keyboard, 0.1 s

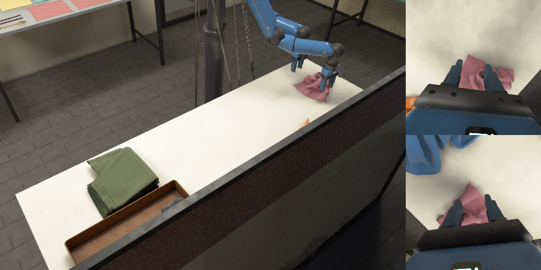R 683 1137 1576, 1 100 -1, -88 1 -48, 51. L 552 1133 1758, 1 100 0, 77 -1 64, 50. Base. Camera 1246, 0 69 72, 100 0 0

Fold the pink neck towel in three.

R> d1 f2 w2 q3 L> a1 f3 s4
